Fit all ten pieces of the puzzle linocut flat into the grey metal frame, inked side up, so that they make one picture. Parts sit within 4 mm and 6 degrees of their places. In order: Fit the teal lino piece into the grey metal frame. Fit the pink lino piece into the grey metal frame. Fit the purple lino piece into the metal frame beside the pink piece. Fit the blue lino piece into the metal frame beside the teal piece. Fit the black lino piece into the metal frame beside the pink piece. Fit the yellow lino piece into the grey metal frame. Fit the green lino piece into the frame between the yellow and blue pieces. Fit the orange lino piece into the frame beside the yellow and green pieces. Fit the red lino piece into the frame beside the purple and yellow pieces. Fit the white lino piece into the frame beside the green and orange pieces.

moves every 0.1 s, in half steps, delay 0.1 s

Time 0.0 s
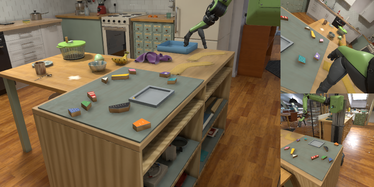C524 R571574585500600500418500558096t515488623i521606624m504606625r487607622e630464565

hold
B500500503
B500500510
B500500521
R497500500 B500500532
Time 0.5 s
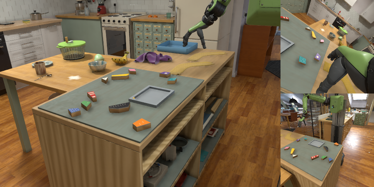C524 R567574584500600500417500555096t515488623i521606624m504606625r487607622e627464566

R496500498 B500500542
R496500498 B500500551
B500500558
B500500565
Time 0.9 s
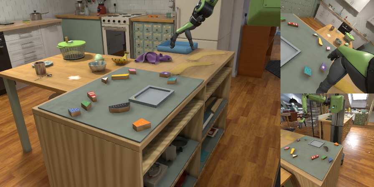C524 R545574575500600500409500542096t515488623i521606624m504606625r487607622e607464566

R499498498 B500500570
B500500575
B500500578
B500500579
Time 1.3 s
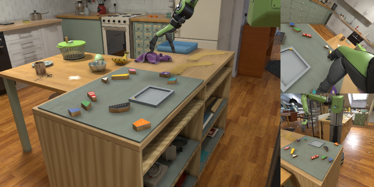C524 R516574556500600500402500521096t515488623i521606624m504606625r487607622e579464562

B500500579
B500500578
B500500576
B500500571
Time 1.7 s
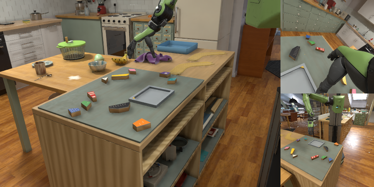C524 R491574530500600500400500498096t515488623i521606624m504606625r487607622e551464550

B500500566
B500500558
B500500551
B500500542
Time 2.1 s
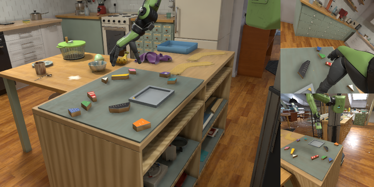C524 R477574507500600500402500479096t515488623i521606624m504606625r487607622e532464537

R502500502 B500500532
B500500522
B500500512
R501500502
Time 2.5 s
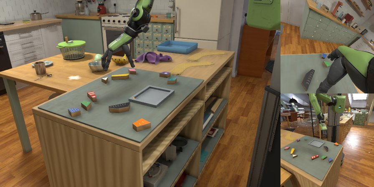C524 R472574497500600500404500472096t515488623i521606624m504606625r487607622e525464531

hold
hold
hold
hold
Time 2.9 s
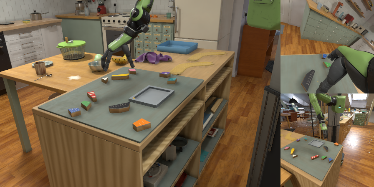C524 R472574497500600500404500472096t515488623i521606624m504606625r487607622e525464531

hold
Rr500499500
Ri501500500m501500500r500480501
Ri502500500m502500500r501448487
Ri502500500r502438457
Rr502460447
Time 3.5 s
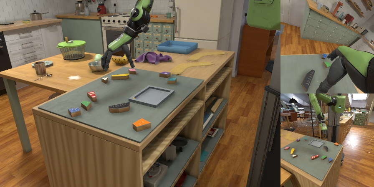C524 R472574497500600500404500472096t515488623i523605624m505606625r488566616e525464531

hold
Rr501499488
Rr500500495
Rr500500497
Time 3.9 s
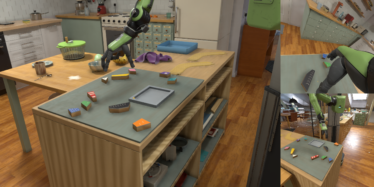C524 R472574497500600500404500472096t515488623i523606624m506606625r490540569e525464531

R500490500e500490500
R500474500e500474500
R500458500e503462503
R502448499e506456508
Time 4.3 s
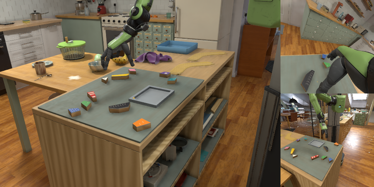C524 R472570497500600500404500472096t515488623i523606624m506606625r490540566e525459531

R502442499e510456511
R502448500e507458506
R501454502e500456500
R501464502e494456492
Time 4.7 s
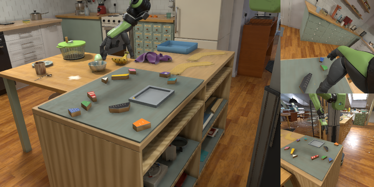C524 R472559497499600499404499472096t515488623i523606624m506606625r490540566e526449533

R500478500e492470492
hold
hold
hold
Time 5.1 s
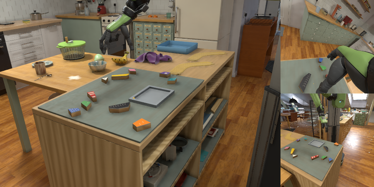C524 R472555497500600500404500472096t515488623i523606624m506606625r490540566e525446532

hold
R502500500t500501500i500498501m500499500
R506508510499502498500t500509501i500488501m500491500
R515520524497504495500t500512501i500486501m500488500
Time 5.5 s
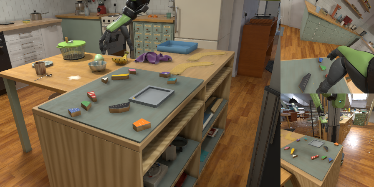C524 R472555498500600500404500472096t515488623i523604625m506605625r490540566e526446532

R528538546494508492500t500514501i501489500m500488500
R540552565492512492500t500510500i501490499m500488500
R551562580490516489500t500507500i500489500m500488500
R559568586490518489500t500507500i500490500m500488500
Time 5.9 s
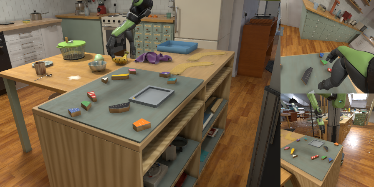C524 R479565508505600494402504479068t515505624i524586625m506589625r490540566e535457543

R563568587492518492500t500509500m501495500
R565566588494516492500t500504500m501496500
R569562589494518492500t500504500
R571560589495518495500i500498500m500498500
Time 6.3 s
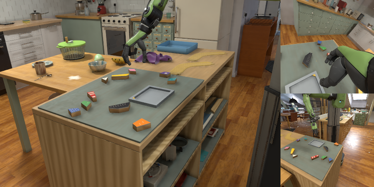C524 R494579527511598486401510492052t515512624i524579625m507580625r490540566e552470553

R573556588497518497500t501511499i499494499m499494499r500500498
R575554588497520497500t500503500i500498500m500498500r500500499
R578552587499520498500t500499500i500502500m500501500r500500501
R580550587500520498500r500500501
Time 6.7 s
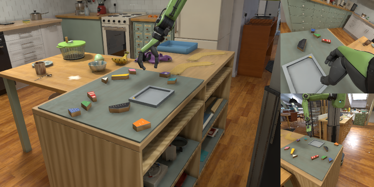C524 R510592547511598481401512506042t515518624i524576625m506576625r490540565e570482557

R580548585502520500500
R583546584504520501500
R579542575506520499500
R571538562506518499500
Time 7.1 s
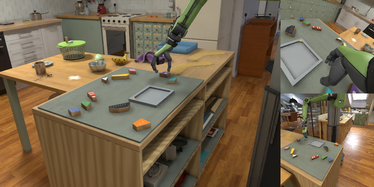C524 R528602565508598481403512521048t515515624i524578625m506579625r490540566e586492556

R553528544504512501500
R535516527502508500500
R516508512
R503502503
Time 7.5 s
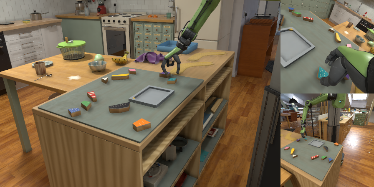C524 R539607574506598483405511529048t515515624i524578625m506579625r490540566e591497554

hold
hold
hold
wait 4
R500510500503500503500
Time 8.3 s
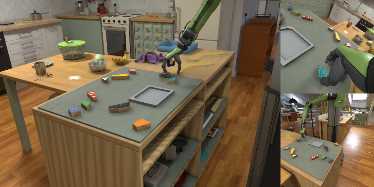C524 R539608574506598483405511529048t515515624i524578625m506579625r490540566e591497554

R500522500506500508500
R502534500506502510500
R502540499507502512500t500505500i500496500m500496500
R501536496506500510500t500506500i500495500m500495500
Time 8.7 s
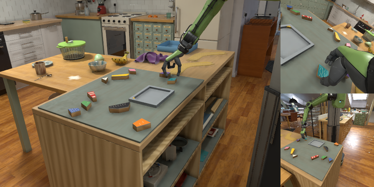C524 R539613574501599487405505530048t515515624i524578625m506579625r490540566e595507549

R501522496505500505500i500495500m500495500
R500510500t500504500i500495500m500495500
R500504500t500504500i500496500m500495500
Rt500504500i500495500m500495500
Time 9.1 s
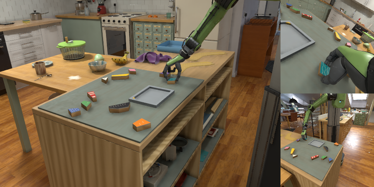C524 R539617574498599489405501530035t515521624i524572625m506572625r490540566e596511547

Rt500499500i500501500m500495500
Ri500501500m500495500
Rt500506499i500497499m500499499
Rt501514498i499494499m500498499r500500497
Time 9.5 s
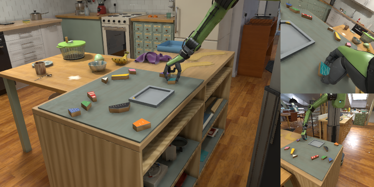C524 R539617574498599489405501530034t515520625i524572625m506567626r490540566e596511547

Rt501518496i499492499m500496498
R500498500t501515497m500494498r500500497
R500488502499500498500i499491498m499492497r500500497
R498478501497500495500t501514497
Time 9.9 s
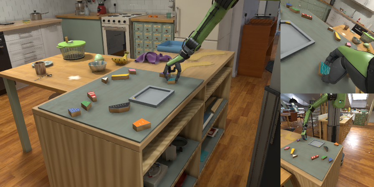C524 R539617574498599489405501530031t515524624i524571626m507569625r490540563e595510547

R496462501494500492500r500500497
R492452498493504488500
R482458488493512486500m500493498r500501497
R471470475496522491500
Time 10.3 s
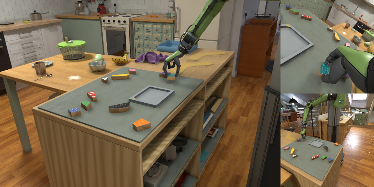C524 R537609574505599485406510532031t515523624i524570625m506568625r490540559e591497554

R461486464501534496500
R459496455503544503500r500501498
R462498452506550508500
R466498453506552510500
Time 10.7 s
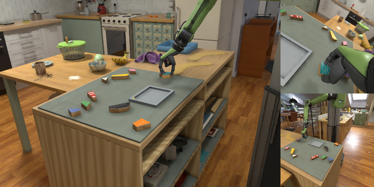C524 R529606566502599484419510557031t515523624i524570625m506568625r490542557e589496554

R471496452505556514500r500501499
R475496451503558513500
R479498450501560513500
R481498450499560512500
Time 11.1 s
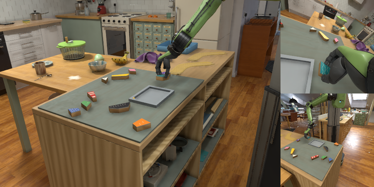C524 R522606555487599490449502586031t515523624i524570625m506568625r490543555e593507549

R484496449498562510500
R486498447496562507500
R486500445494560507500
R488500446495560505500
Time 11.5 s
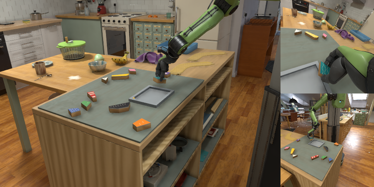C524 R518605544476597497494502600031t515523624i524570625m506568625r490543555e593524537

R489500444496562501500
R489502442494562499500
R490502440495562497500
R493500437496560493500
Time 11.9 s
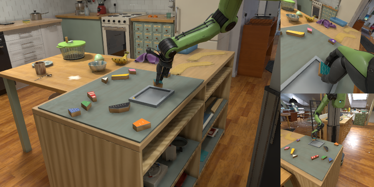C524 R516605532475597505539506592031t515523624i524570625m506568625r490543555e585538522

R493498437498556491500
R492496440498550491500
R495496453499536494500
R497496468499522494500
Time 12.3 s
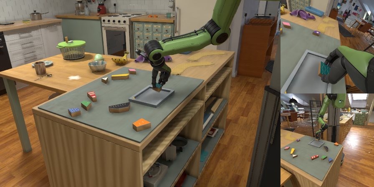C524 R514605519483598511572504569031t515523624i524570625m506568625r490543555e573545509

R500498484499510496500
hold
R500500500500500500500
hold
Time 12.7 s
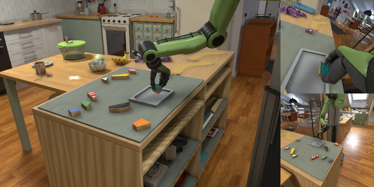C524 R514605516487598512577502564031t515523624i524570625m506568625r490543555e571545506

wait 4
R500500500
hold
R500500500
hold
R500502500500502498500
R498508500499502496500
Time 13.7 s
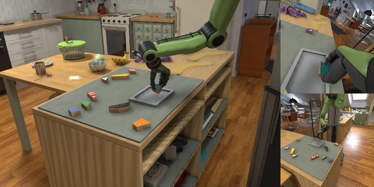C524 R514605516487598513577502563031t515523624i524570625m506568625r490543555e571545506

R496514499498502493500
R494520499498504491500
R496522499498504493500
R498520500
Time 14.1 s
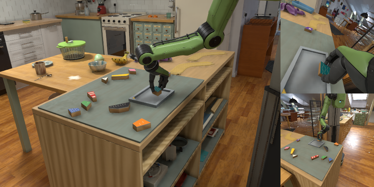C524 R513609516493599511579499562031t515523624i524570625m506568625r490543555e567545504

R500518500498500500500
R500518500
R500520500498500501500
R500522500
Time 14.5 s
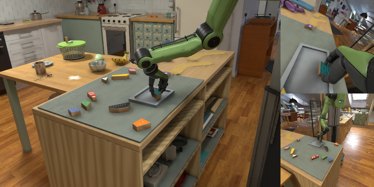C524 R513613516493599510579499562031t515523624i524570625m506568625r490543555e566546503

R500518500
R500514500498500500500
R502510499
hold
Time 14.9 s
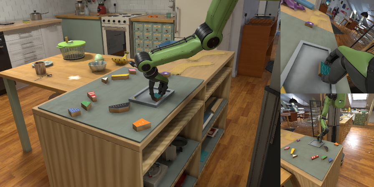C524 R513617516493599509579500562031t515523624i524570625m506568625r490543555e565546502

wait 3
Rt501508499i500496499m500497499
Rt500499500i500499500m500499500
Rt500499500i500501500m500502500
Rt500498500i500503500m500503500
Rt500497500i500504500m500504500
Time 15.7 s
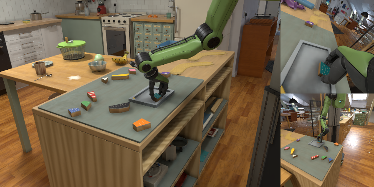C524 R514617516493599509579500562035t515521625i524572625m506570625r490543555e566546502

Rt500493500i500508500m500509500r500499503
Ri500505500r500498506
Rt500496500i500503500r500497506
Rt500499500r500499506
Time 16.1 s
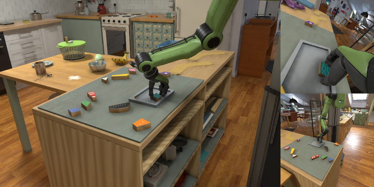C524 R514617516493599509579500562048t515515625i524578625m506578625r490540561e566546502

Rr500500505
hold
hold
R500492500
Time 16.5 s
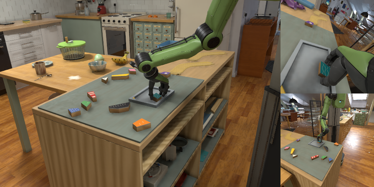C524 R514617516493599509579500562049t515514625i524578625m506579625r490540566e566546502

R500482500502500500500
R500480500
R500480500502500500500i500501500m500501500
R500476500502500500500
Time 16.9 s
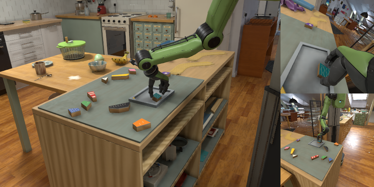C524 R514613516493599510579500562049t515514625i524579625m506579625r490540566e567546503

R498472500503500503500
R500474500
R502480500
R502490500
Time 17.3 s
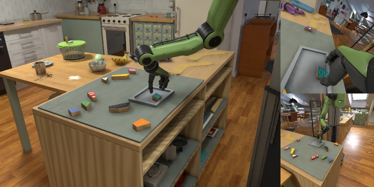C524 R513607516491599512579499562050t515514625i524579625m506580625r490540566e568545504

R500496500500500500500
hold
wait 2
B500500493
B500500480
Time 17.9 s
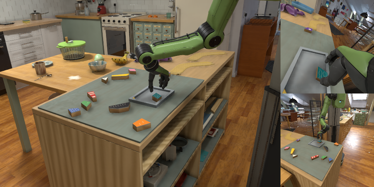C524 R514607516491599512579499562050t515514625i524579625m506580625r490540566e568545505

B500500464
R502500500 B500500451
B500500441
R502500500 B500500433
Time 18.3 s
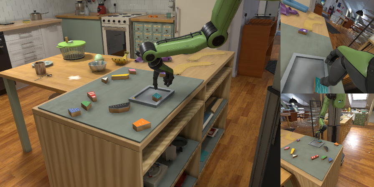C524 R523607527493599513585499552050t515514625i524579625m506580625r490540566e578545510

R502500500 B500500429
B500500427
B500500430
B500500435
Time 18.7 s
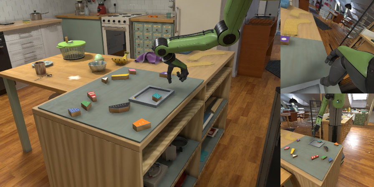C524 R545607544496599514595499533050t515514625i524579625m506580625r490540566e594545516

B500500443
B500500454
B500500467
B500500482
